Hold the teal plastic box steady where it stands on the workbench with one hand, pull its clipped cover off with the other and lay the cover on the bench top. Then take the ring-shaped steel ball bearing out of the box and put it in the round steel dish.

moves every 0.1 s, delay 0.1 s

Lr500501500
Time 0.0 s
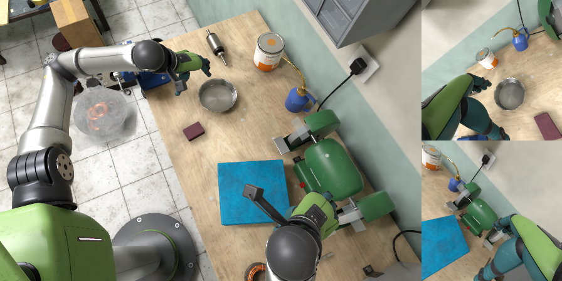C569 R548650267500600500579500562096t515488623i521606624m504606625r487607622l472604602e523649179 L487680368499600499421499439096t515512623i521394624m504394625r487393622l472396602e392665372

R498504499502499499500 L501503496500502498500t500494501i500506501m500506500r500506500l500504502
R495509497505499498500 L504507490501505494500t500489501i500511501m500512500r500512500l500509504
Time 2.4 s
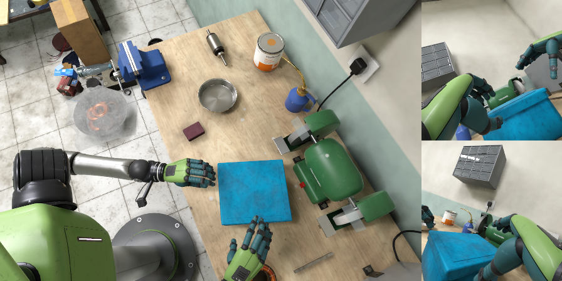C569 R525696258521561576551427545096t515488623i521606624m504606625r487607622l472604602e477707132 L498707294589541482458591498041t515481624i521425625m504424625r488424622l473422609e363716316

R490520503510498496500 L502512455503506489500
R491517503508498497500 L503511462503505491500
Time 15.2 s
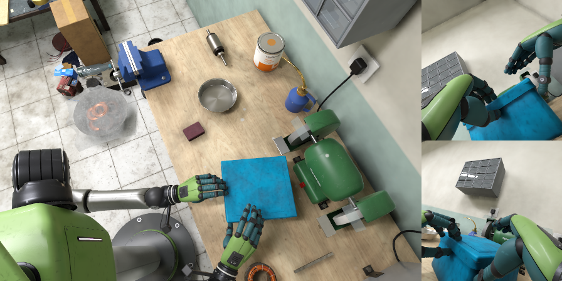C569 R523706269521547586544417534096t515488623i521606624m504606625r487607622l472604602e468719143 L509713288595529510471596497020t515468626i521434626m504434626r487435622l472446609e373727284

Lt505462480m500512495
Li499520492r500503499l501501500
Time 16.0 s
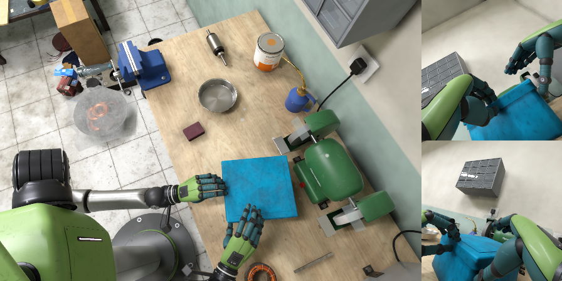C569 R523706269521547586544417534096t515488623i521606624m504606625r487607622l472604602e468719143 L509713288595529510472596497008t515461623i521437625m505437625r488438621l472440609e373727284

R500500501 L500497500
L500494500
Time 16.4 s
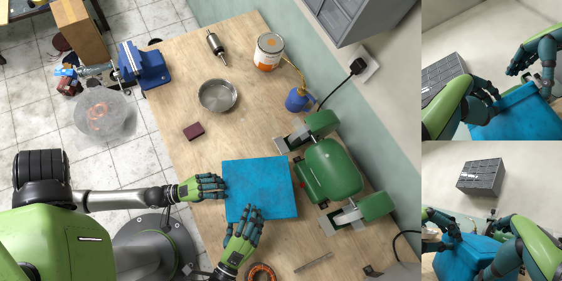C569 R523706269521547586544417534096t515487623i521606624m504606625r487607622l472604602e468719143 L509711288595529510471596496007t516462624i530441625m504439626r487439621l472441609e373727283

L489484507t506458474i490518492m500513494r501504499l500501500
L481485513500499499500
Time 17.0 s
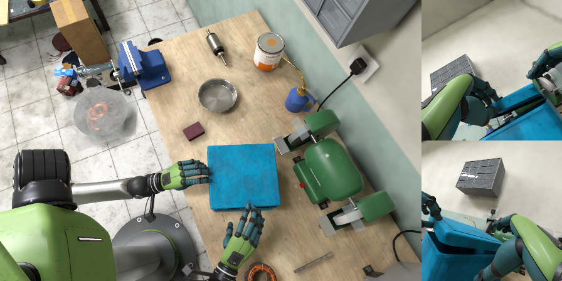C569 R523706269521547586544417534096t515488623i521606624m504606625r487607622l472604602e468719143 L495703299595527514474596496008t513461624i524440625m503437626r488438621l472442609e361721286

R502492490 L462500532500496499500
R505491486500501500500 L462502533500496499500
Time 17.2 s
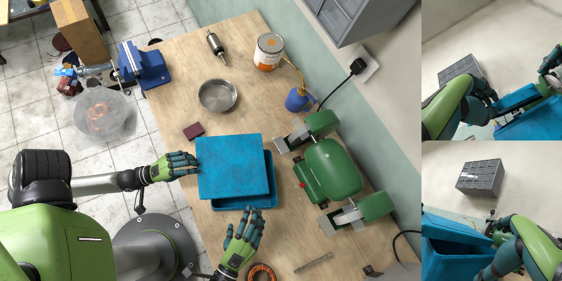C569 R523705267521547586544417534096t515488623i521606624m504606625r487607622l472604602e469718142 L486702305595527517474596495008t513461624i524440625m503437626r488438621l472442609e353715289

R509490480500503500500 L461504533500495499500
R513489476500505500500 L461505533500495499500
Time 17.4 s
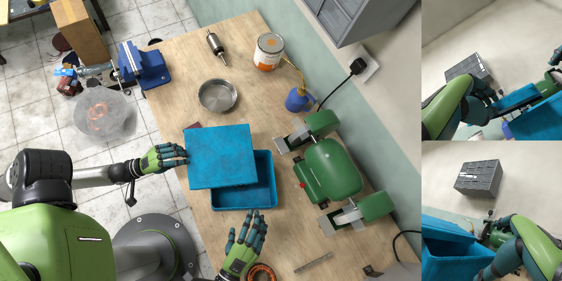C569 R524703265522547586544417534096t515488623i521606624m504606625r487607622l472604602e469716139 L480703311595527519474596495008t513461624i524440625m503437626r488438621l472442609e345708292

R519487473500507500500 L461506532500495499500e475467507
R522486473500509500500 L460506533500495499500
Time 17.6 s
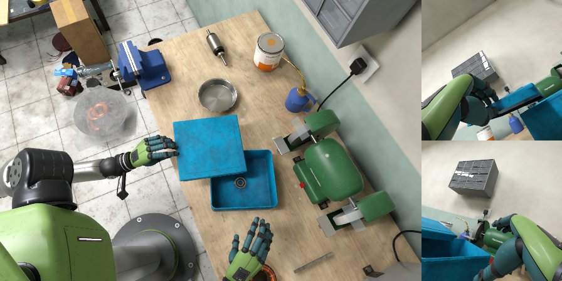C569 R527701260525547585545417533096t515488623i521606624m504606625r487607622l472604602e468715136 L471703318594526522475597494008t513461624i524440625m503437626r488438621l472442609e339701293

R521488477500509500500 L460506533500495499500
R516491483500507500500 L461505533500495499500
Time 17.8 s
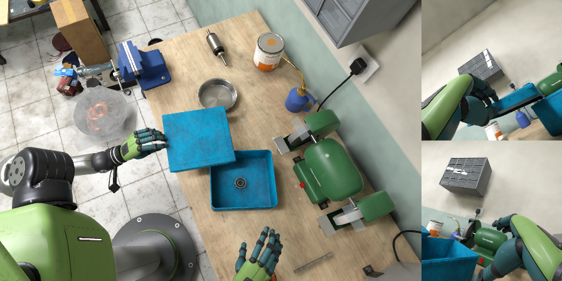C569 R533697252532547582548417529096t515488623i521606624m504606625r487607622l472604602e467714134 L460705327593526525475597493008t513461624i524440625m503437626r488438621l472442609e333693295

R509495491 L462507533500495500500e488481487
L462508534500494500500e494493474
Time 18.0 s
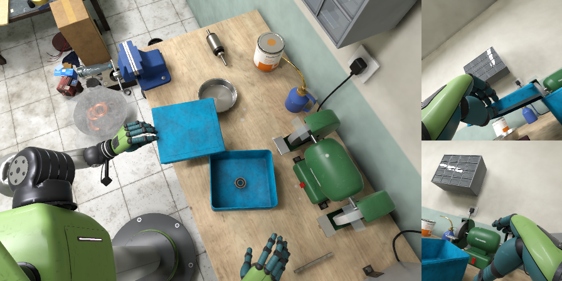C569 R537695249535547581549417527096t515488623i521606624m504606625r487607622l472604602e466714133 L452706334592525528476597492008t513461624i524440625m503437626r488438621l472442609e330686296

L465511535500494501500e499500477
R500500500 L469515537500495501500e501502491
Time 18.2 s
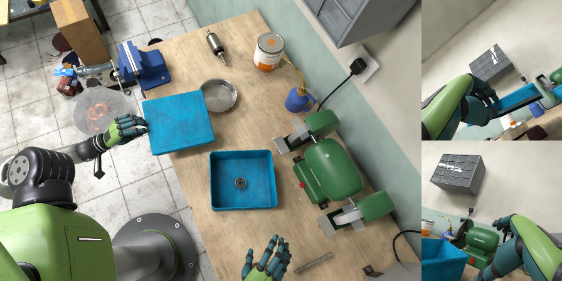C569 R537695249535547581549417527096t515488623i521606624m504606625r487607622l472604602e466714133 L443708341591526532476597491008t513461624i524440625m503437626r488438621l472442609e328684291

L474520539499496502500e502504505
L480522538499496503500e505509507
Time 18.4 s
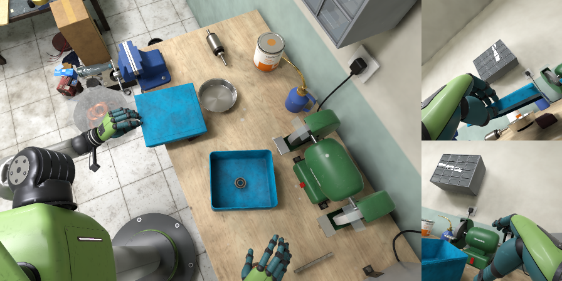C569 R537695249535547581549417527096t515488623i521606624m504606625r487607622l472604602e466714133 L437711350590527535475596490008t513462624i524440625m503437626r488438621l472442609e328684289

L485521534499496503500e507514504
L490517526499497502500e508515501
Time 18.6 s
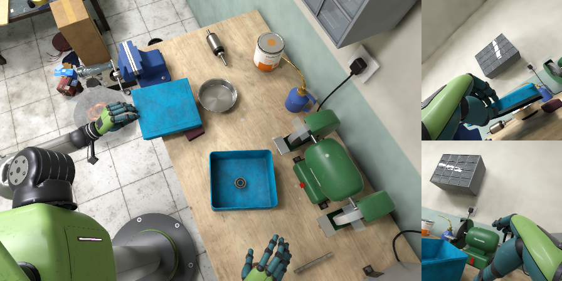C569 R537695249535547581549417527096t515488623i521606624m504606625r487607622l472604602e466714133 L433716358588530537472595489008t513462624i524440625m503437626r488438621l472442609e329685291

L495510514e505509500
Le502503499
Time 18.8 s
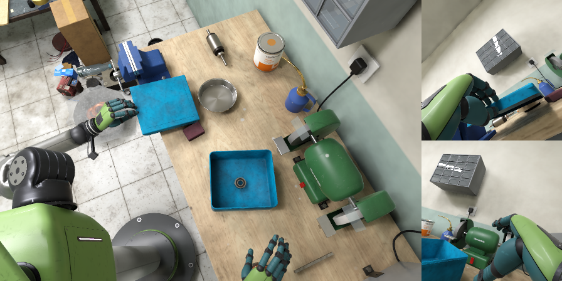C569 R537695249535547581549417527096t515488623i521606624m504606625r487607622l472604602e466714133 L431720363587531538472595487008t513462624i524440625m503437626r488438621l472442609e331689291

hold
hold
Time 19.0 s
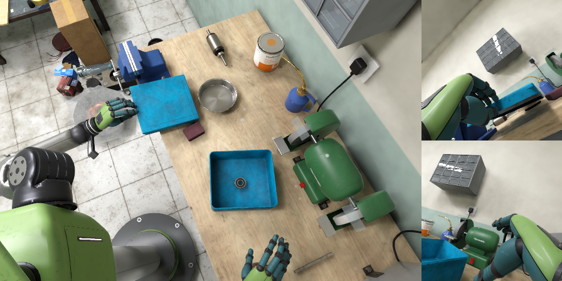C569 R537695249535547581549417527096t515488623i521606624m504606625r487607622l472604602e466714133 L430720363587531538471595487008t513462624i524440625m503437626r488438621l472442609e331689291

L502505499499499498500
L504510498497498496500
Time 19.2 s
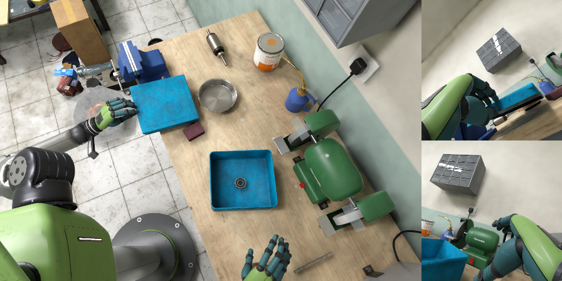C569 R537695249535547581549417527096t515488623i521606624m504606625r487607622l472604602e466714133 L431720363587531538472595487008t513462624i524440625m503437626r488438621l472442609e331689291

L505514498496497494500
L505516498496496493500
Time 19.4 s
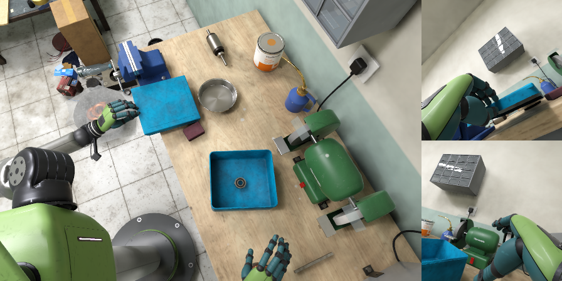C569 R537695249535547581549417527096t515488623i521606624m504606625r487607622l472604602e466714133 L432723362587529539475596484008t513462624i524440625m503437626r488438621l472442609e332692290

L505516498497497494500
L503514499498498496500
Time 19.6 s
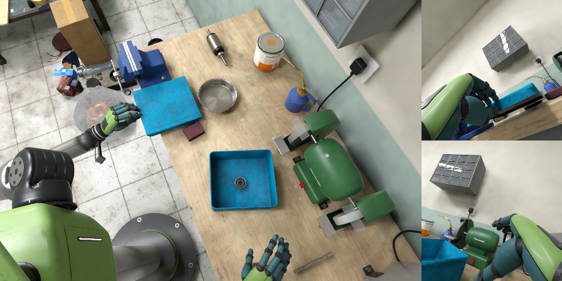C569 R537695249535547581549417527096t515488623i521606624m504606625r487607622l472604602e466714133 L433726362588526541481596481008t513462624i524440625m503437626r488438621l472442609e335696288

L502512500499499498500
L501509500t508460476i496521490
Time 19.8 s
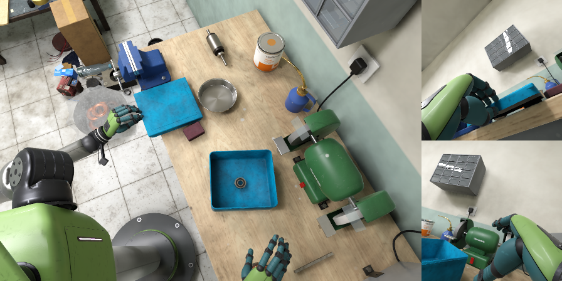C569 R537695249535547581549417527096t515488623i521606624m504606625r487607622l472604602e466714133 L433729362588524542483596479008t513462624i524440625m503437626r488438621l472442609e338699288

L501505500t506471485i497515493m501508495r500501499l500496500
Lt503495497i499500498m501499498r500495500l500491501
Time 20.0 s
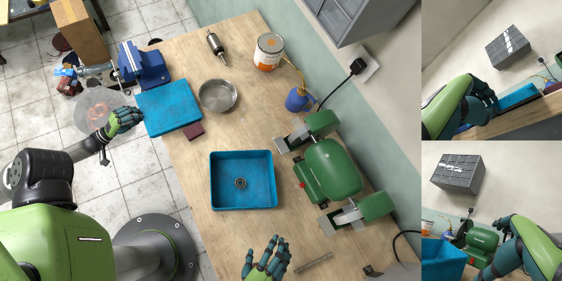C569 R537695249535547581549417527096t515488623i521606624m504606625r487607622l472604602e466714133 L434731362588524542484596479008t513462624i522440625m503437626r488438621l472442609e339701288

Lt503515501i501490501m501492500r500493501l500487500
Lt503518501i500489501m501492500r500492501l500489500
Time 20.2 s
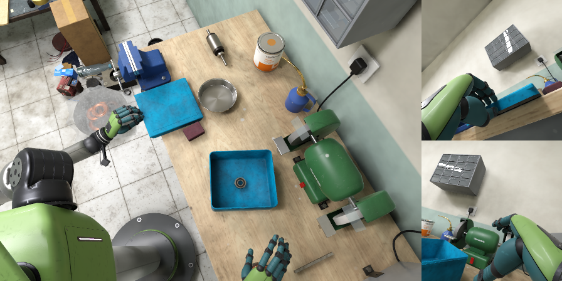C569 R537695249535547581549417527096t515488623i521606624m504606625r487607622l472604602e466714133 L434731362588524542484596479010t513462623i521438624m504435625r488435621l472435610e339701288

Lt501519501i500490501r500494500l501493499
Lt500508500i500497500
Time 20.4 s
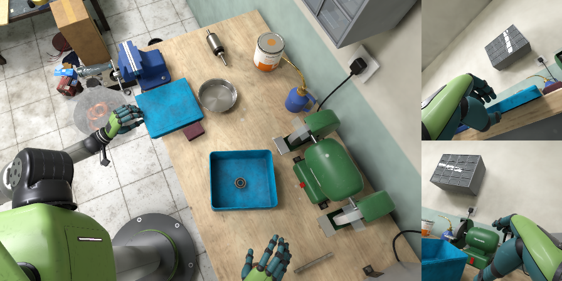C569 R537695249535547581549417527096t515488623i521606624m504606625r487607622l472604602e466714133 L434731362588524542484596479026t515472624i521432625m504431625r488431622l472429609e339701288

Lt500501500l500499500
Lt500498500
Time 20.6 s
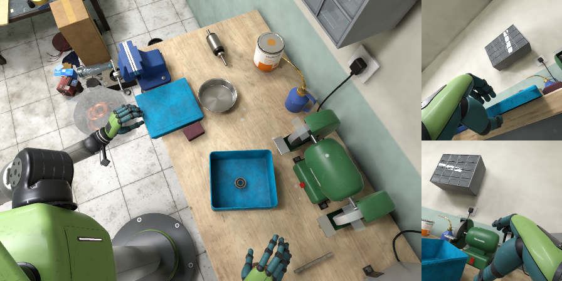C569 R537695249535547581549417527096t515488623i521606624m504606625r487607622l472604602e466714133 L434731362588524542484596479036t515479624i521428625m504428625r488428621l472426609e339701288

Lt500498500
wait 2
R500502505497497499500t500511502i500495501m500494500r500494500l500496502 L496500499t500501500i500499500m500499500r500499500l500498500
R500504510493493499500t500517502i500489501m500489500r500489500l500492504 L491500497
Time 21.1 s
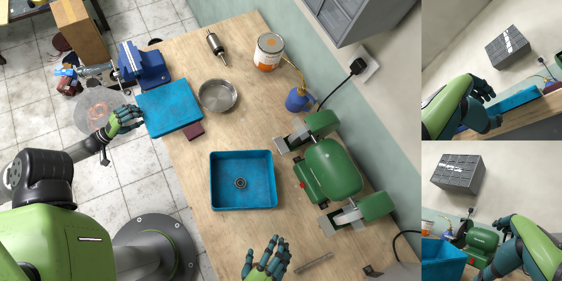C569 R537695249535547581549417527096t515488623i521606624m504606625r487607622l472604602e466714133 L434731362588524542484596479035t515478624i521428625m504428625r488428621l472426609e339701288

R500505512489490499500t500515501i500488501m500488500r500488500l500493504 L487497494499500500500i500499500
R500507514487489498500t500511500i500488500m500488500r500488500l500495502 L486494491t500503500i500497500m500497500r500497500l500498500
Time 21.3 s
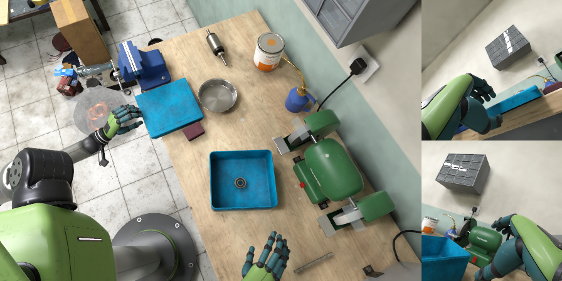C569 R537696251532550580547418533087t515497625i521599626m504600625r488600622l472600604e471710131 L432731361588524542484596479036t515479624i521428625m504427625r488427621l472425609e338700287

R500508514487488498500t500503500i500496500m500490500r500490500l500494503 L491490484499501502500t500508500i500492500m500492500r500492500l500493500
R500507515487487499500t500503500i500496500m500495500r500495500l500492503 L498487476498503504500t500507500
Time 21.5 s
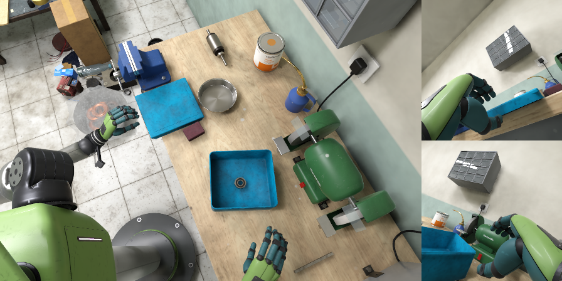C569 R536698254526558577542421544071t515506625i521591626m504592625r488592622l472596606e481701129 L429730359588524541484596478038t515480624i521427625m504427625r488426621l472424609e336697285

R500507514486487499500t500503500i500499500m500501500r500497500 L508485467497506507500m500496500
R500508515486488499500t500513499i500494500m500499500 L518486463496508510500
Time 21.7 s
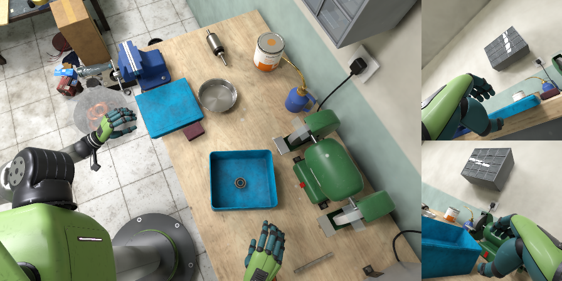C569 R536700257520565574536425556067t516507625i521589626m504587625r488587622l472592608e491690128 L428727354588527539480595477050t515485624i521421625m504421625r488420621l472419609e333693282

R500507515487488499500t499500500i500497500m500498500 L526487464495509511500e490481493
R499507515487488499500t500508500i500494500m500494500 L532488467495510511500e497493493
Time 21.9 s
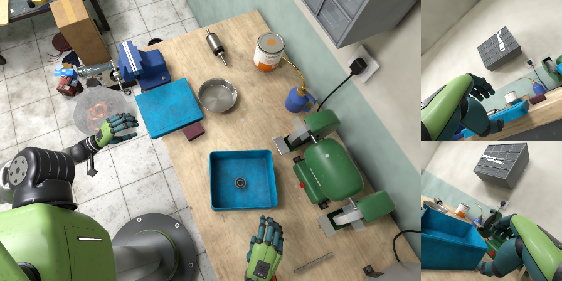C569 R536702261514572568530431566061t515512625i521587626m504588625r488586622l472588609e501678130 L432724346587535533472593476052t515486624i521420625m504420625r488419621l472418609e330687280

R500507516487488499500t500494500i500501500m500499500 L540488475496511512500e499499510
R499507517486488499500 L546488484497511512500
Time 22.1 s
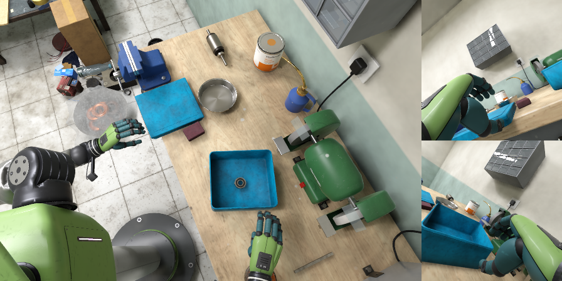C569 R535704264509578562523438575057t515513625i521584626m504585625r488586622l472588609e509664135 L439722338586544526463589474052t515487624i521420625m504420625r488419621l472418609e329685278

R499508516486488498500 L550489494497511511500
R500508515486488498500 L552488501497511511500
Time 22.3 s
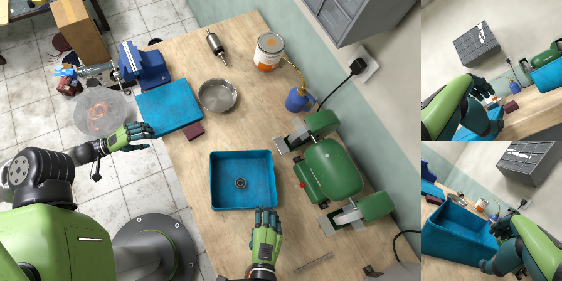C569 R535705266506582557517443581057t515512625i521584626m504585625r488586622l472588609e515649143 L446720335584550519455586475052t515487624i521420625m504420625r488419621l472418609e329686285

R501510514487488498500 L553486507498510511500
R501511512488490499500 L553484510499509511500
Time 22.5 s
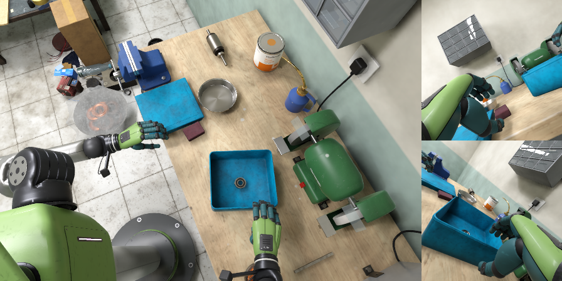C569 R534708270502589546506454588062t515509624i521586626m504586625r488586622l472588609e519635155 L460718334580559509444580478052t515487624i521420625m504420625r488419621l472418609e331688299

R500515507492493499500 L552482508500508511500
R501518502496496499500 L552479506501508512500
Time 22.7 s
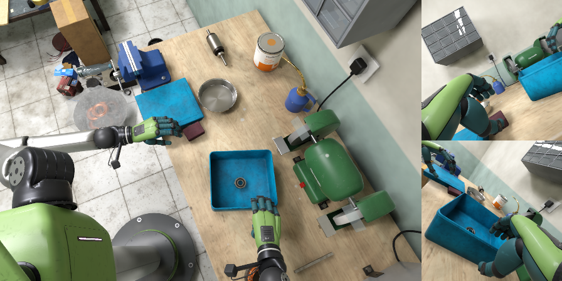C569 R535710272499592538499462592062t515509624i521586626m504586625r488586622l472588609e520625167 L471715336575566503436574481052t515487624i521420625m504420625r488419621l472418609e337690317

R502520497498499500500 L552476501501507513500
R503517495 L549475496501505513500
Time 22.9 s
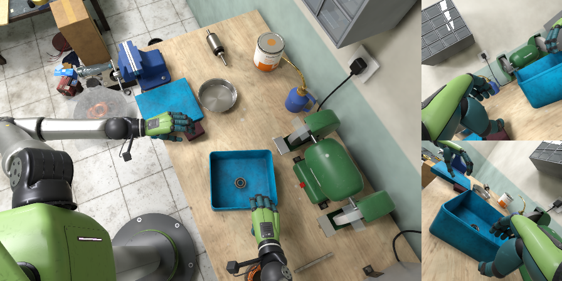C569 R535714273499594535495465594062t515509624i521586626m504586625r488586622l472588609e520625171 L482711337569572498428568486052t515487624i521420625m504420625r488419621l472418609e347688336

R504511494 L540478491501504511500
R505506493 L531483488501502509500e551474541
